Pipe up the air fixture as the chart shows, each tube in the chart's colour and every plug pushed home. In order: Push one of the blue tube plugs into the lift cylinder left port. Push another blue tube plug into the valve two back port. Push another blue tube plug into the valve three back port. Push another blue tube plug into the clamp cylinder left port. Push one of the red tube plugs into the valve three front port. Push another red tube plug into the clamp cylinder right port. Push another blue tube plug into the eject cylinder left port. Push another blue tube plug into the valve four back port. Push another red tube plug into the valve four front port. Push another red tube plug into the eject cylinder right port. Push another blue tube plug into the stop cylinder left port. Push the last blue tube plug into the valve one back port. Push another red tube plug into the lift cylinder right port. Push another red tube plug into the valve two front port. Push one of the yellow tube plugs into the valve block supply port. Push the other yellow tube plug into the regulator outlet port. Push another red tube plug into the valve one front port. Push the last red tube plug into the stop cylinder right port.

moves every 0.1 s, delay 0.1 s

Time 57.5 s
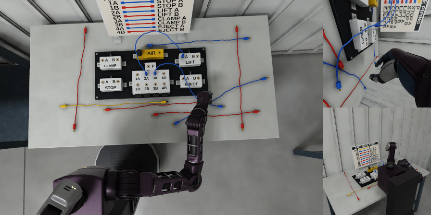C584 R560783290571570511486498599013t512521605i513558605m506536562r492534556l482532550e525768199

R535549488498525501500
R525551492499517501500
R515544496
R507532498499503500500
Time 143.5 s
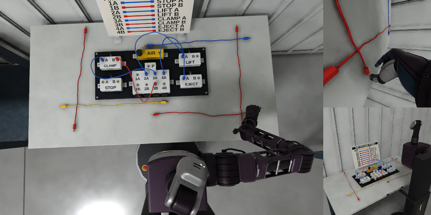C584 R619805277567574507489500599014t513521604i513558605m506536562r491534555l482533550e620715226

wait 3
R499499501
R499499502
hold
hold
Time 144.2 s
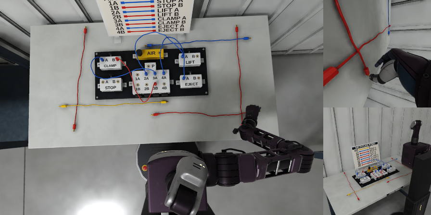C584 R619805277567574507489500599014t513521604i513558605m506536562r491534555l482533550e620715226

hold
R501505500
R503511499500500499500e497507503
R504514499
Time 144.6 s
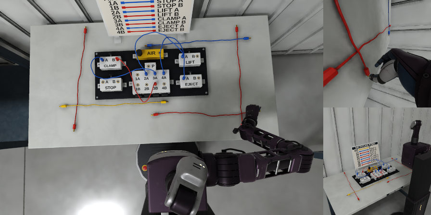C584 R620807277567574507489500599014t513521604i513558605m506536562r491534555l482533550e620716226

R503513500
R502512501
R501510501
hold
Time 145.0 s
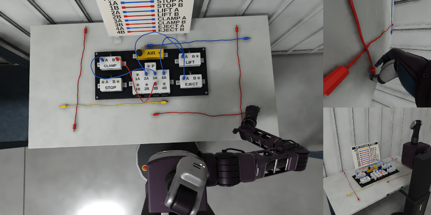C584 R621812277568573507489500599014t513521604i513558605m506536562r491534555l482533550e618720227

hold
hold
Rt500505500i500495500
hold
R499500500t500505500i500494500
